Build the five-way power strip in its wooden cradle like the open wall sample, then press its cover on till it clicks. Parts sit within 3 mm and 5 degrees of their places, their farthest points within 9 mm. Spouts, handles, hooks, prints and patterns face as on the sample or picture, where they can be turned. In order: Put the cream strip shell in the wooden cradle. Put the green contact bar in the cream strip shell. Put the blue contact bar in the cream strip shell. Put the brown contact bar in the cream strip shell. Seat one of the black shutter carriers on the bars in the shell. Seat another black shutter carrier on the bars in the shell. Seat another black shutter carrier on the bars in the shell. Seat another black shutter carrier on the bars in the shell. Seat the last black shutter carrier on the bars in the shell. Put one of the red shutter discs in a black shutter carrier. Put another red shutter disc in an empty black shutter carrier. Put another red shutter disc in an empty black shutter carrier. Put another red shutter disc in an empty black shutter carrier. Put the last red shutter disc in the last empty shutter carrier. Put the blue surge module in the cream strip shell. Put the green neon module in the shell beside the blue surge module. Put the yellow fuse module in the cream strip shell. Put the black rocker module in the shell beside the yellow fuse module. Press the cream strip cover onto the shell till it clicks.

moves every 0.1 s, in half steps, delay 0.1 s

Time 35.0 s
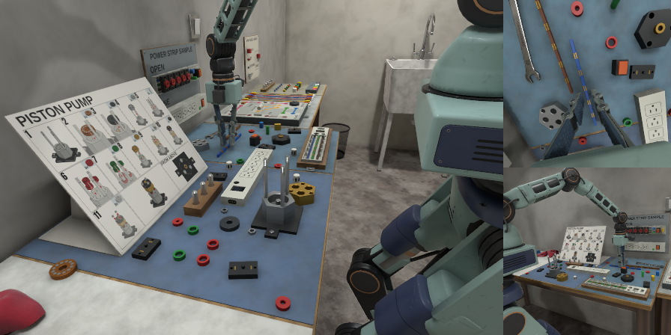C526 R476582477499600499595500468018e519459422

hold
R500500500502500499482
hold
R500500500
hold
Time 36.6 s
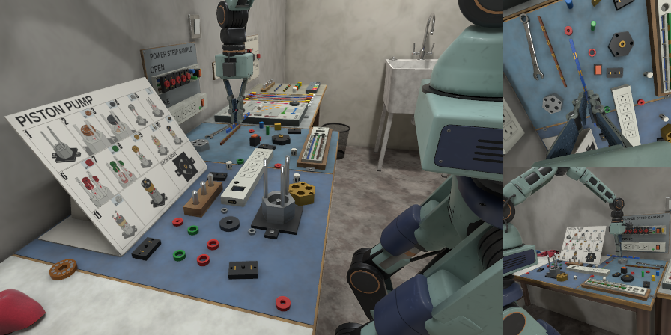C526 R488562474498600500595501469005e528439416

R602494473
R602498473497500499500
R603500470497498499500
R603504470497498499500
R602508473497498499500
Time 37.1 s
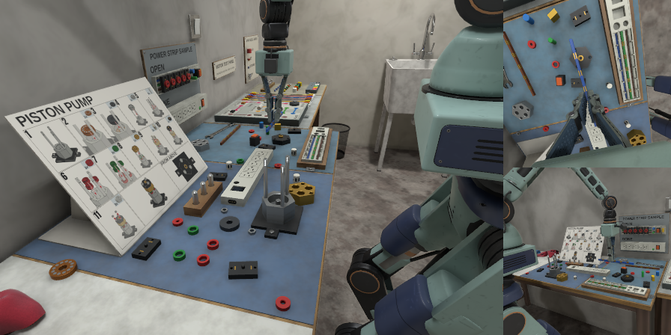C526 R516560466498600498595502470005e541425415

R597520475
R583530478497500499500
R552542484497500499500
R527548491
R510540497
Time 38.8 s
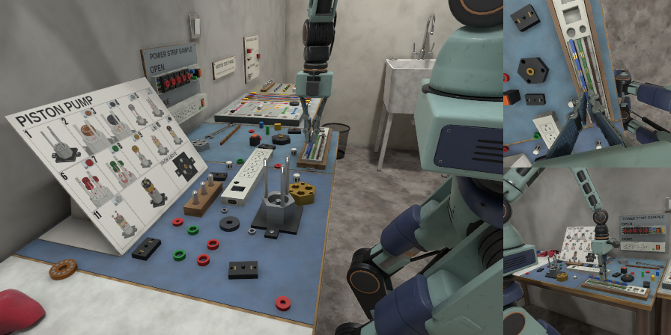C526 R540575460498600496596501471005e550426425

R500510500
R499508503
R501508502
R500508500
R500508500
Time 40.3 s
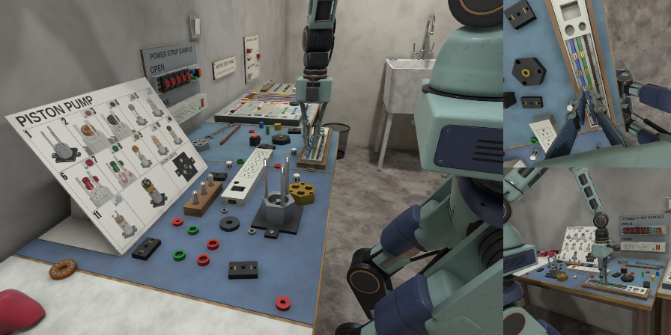C526 R540579460498600496596501471010e550429427

R498472501500500500536
R492448506
R478432515
R451440533
R426458549
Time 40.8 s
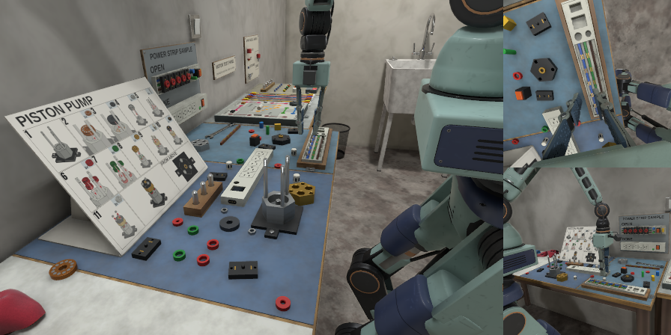C526 R537566462498600497596501471036e551423421

R412474561501500497500
R408484562502500499500
R408492562
R408494562503500501500
R406498563
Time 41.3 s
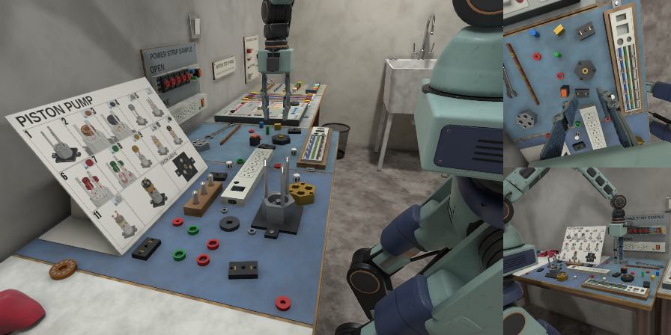C526 R513561478499600497596500471046e540430421

R406500563503500501500
R406504563
R406506563503500501500
R412512561505500502500
R419520557
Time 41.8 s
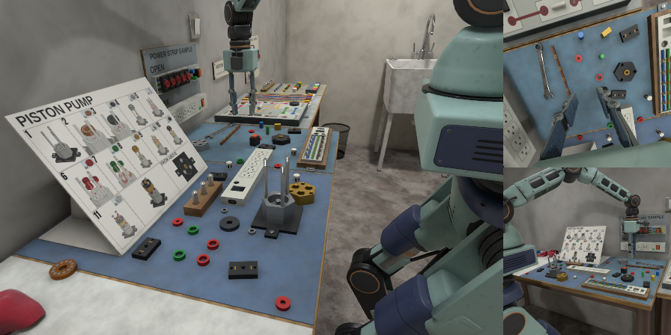C526 R487561495500600498596499471046e529451428

R440532540
R466544526
R484538512
R494526505
hold
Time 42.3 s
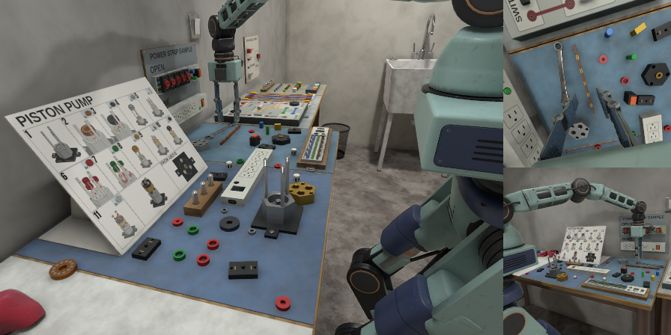C526 R476570502499600499596500471046e526474436

hold
hold
R500500500
hold
hold
R500508500500500500472
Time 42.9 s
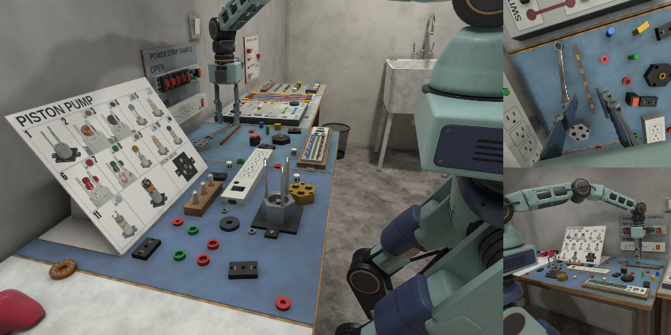C526 R476571503499600499596501471046e526474436

R500518500
R500530500
R500536500
R500536500
R500532500
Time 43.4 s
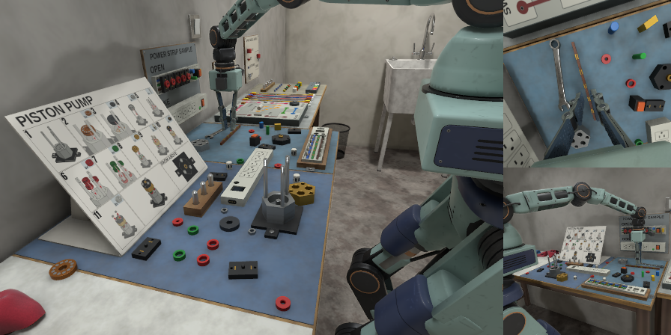C526 R476577503499600499596501471018e526478436

R500524500
R500516500
hold
hold
hold
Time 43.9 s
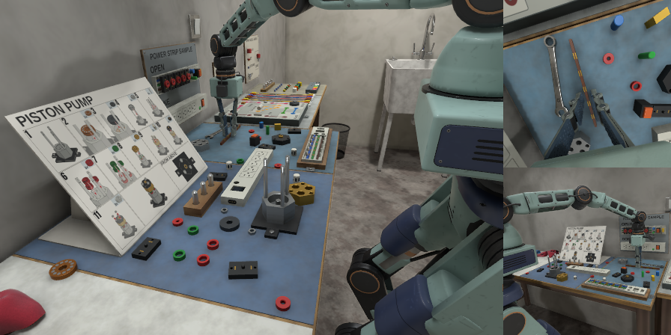C526 R476582503499600499596501471018e526482437

R500500500500498500482
hold
hold
hold
hold
hold
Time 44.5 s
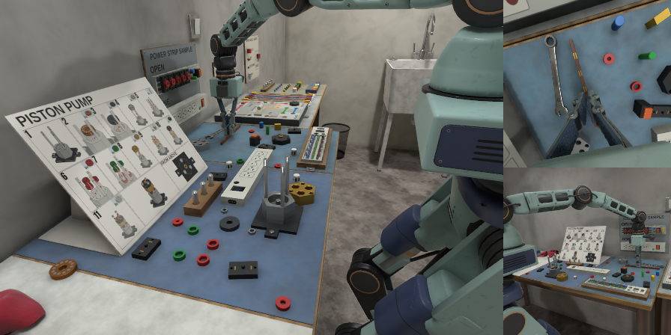C526 R476582503499600499596501472005e526482437

R500488500
R500470500
R503444496
R512426492
R534420479
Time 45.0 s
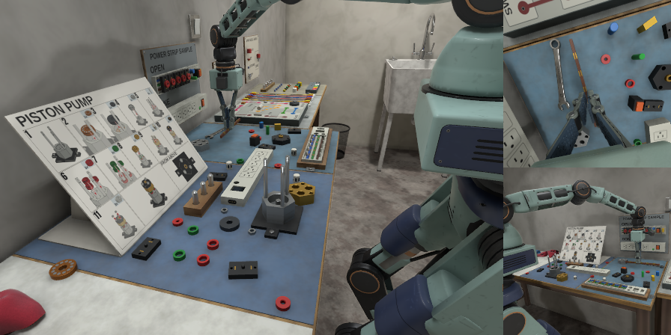C526 R476574502498600500596501472005e526476436

R559430465
R578452451497502499500
R590476443
R595490438496500497500
R595492438
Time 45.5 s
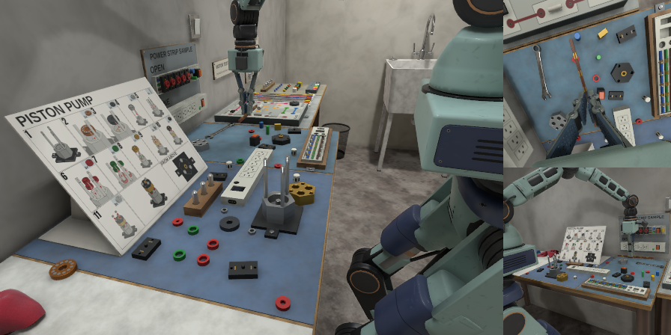C526 R495560490498600499596502471005e531446427

R595496440496500500500
R595500440
R595502440
R593502439496500497500
R594506441495500498500
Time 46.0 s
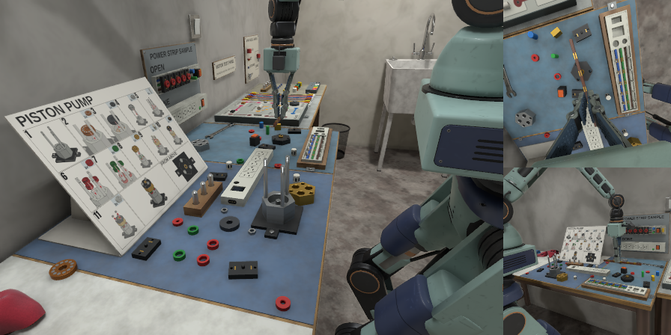C526 R521560474497600498596502471005e543427420

R594510441
R590520443
R579530448497500499500
R554542465
R529550482
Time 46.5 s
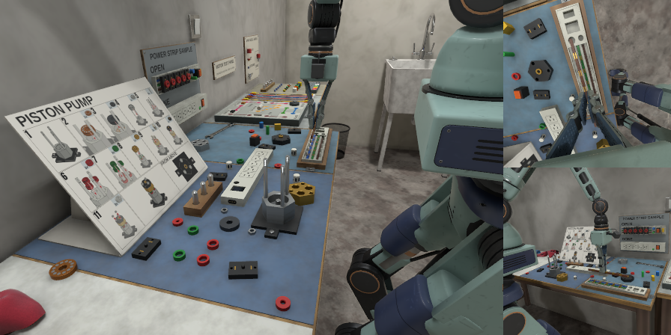C526 R544565459497600496596501471005e555420419

R512542492
R504526498
R500512500
hold
hold
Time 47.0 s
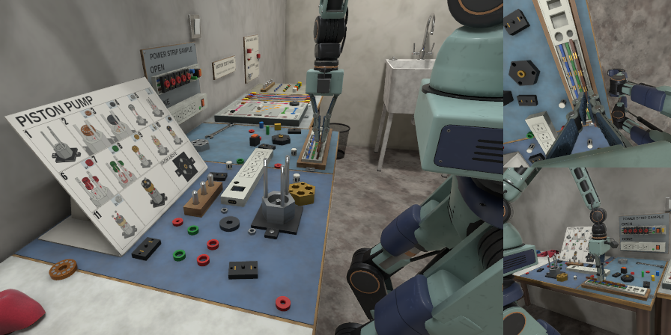C526 R547573458498600495596501471005e555424425

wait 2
R500502500
R500504500
R498508501
R498510501
R500510500
R500508500
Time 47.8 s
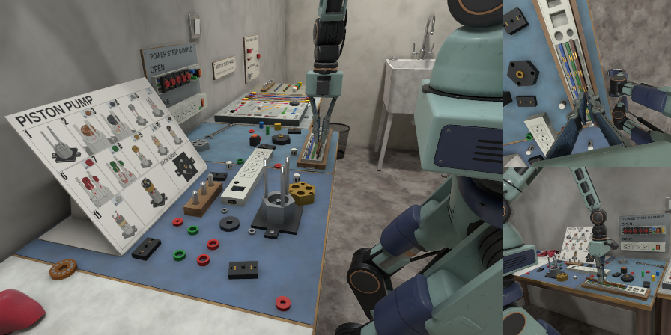C526 R546575458498600495596501471005e554425426

R500508500
R500510500
R500510500
R500508500
R500506500
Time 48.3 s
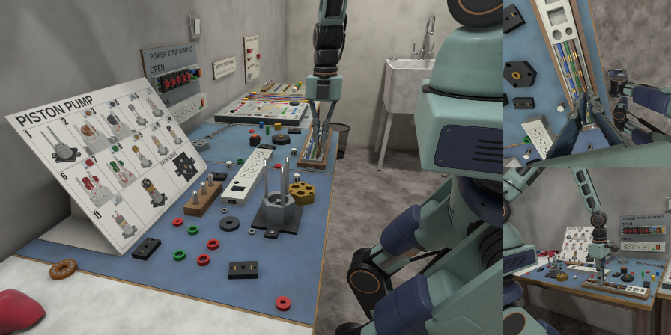C526 R546577458498600495596501471005e554427428

R500508500
hold
hold
hold
R500500500500500500500
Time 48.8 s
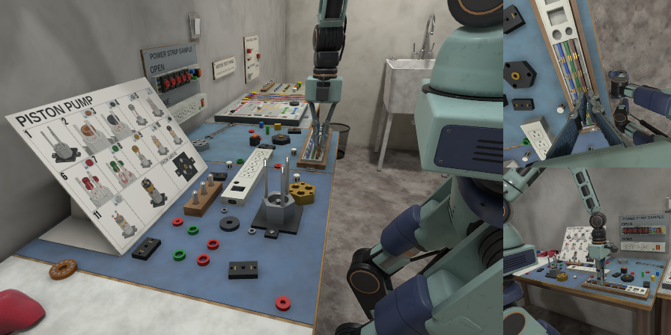C526 R546578458498600497596501471005e554427428

hold
hold
hold
hold
R500500500500500500510
R500500500500500500504
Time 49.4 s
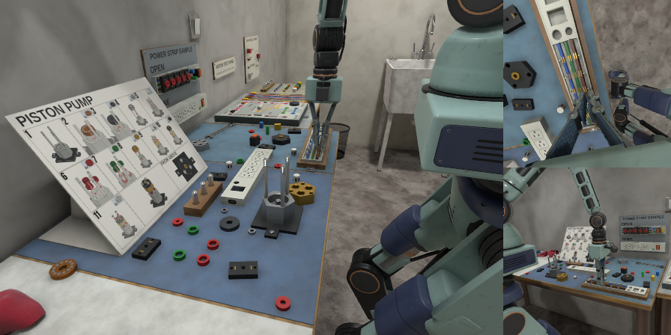C526 R546578458498600497596501471005e554427428

hold
hold
hold
hold
hold
R501490502496500502500
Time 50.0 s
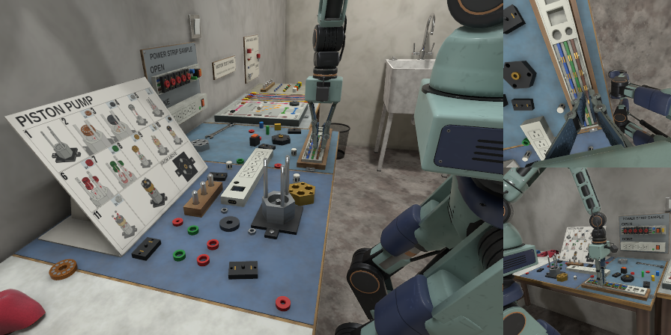C526 R546578458498600497596501471010e554427428

R501474502496500502540
R500450509498500501540
R495434522500498500540
R488442557502494499540
R479464590501492497500
